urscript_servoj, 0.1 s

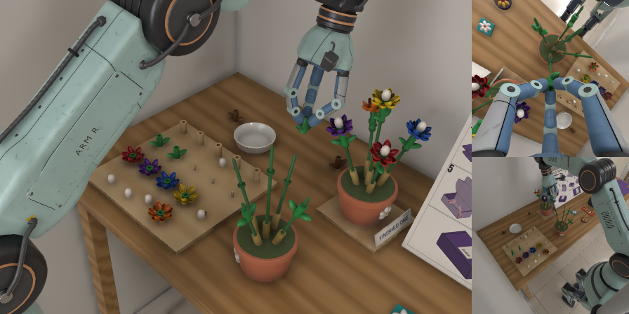R joints 4 35 59 -4 98 -101, 510 -53 1061, -36 -5 -93, -12 99 0, 7, tips 0 -12 145, 11 6 146, -9 5 146. Torso joints 248. Base. Camera -164 -547 1658, 55 54 -64, 71 -71 2
servoj([0.0688, 0.6091, 1.0246, -0.0631, 1.7112, -1.7609])
rq_move(242)
set_thumb([0.000, -0.012, 0.145])
set_index([0.011, 0.006, 0.146])
set_middle([-0.009, 0.005, 0.146])
set_torso([0.248])
set_base([0.000, 0.000, 0.0000])

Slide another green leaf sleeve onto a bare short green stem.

servoj([0.0683, 0.6103, 1.0391, -0.0619, 1.6982, -1.7691])
rq_move(255)
set_thumb([0.000, -0.005, 0.142])
set_index([0.000, -0.001, 0.139])
set_middle([0.003, 0.000, 0.140])
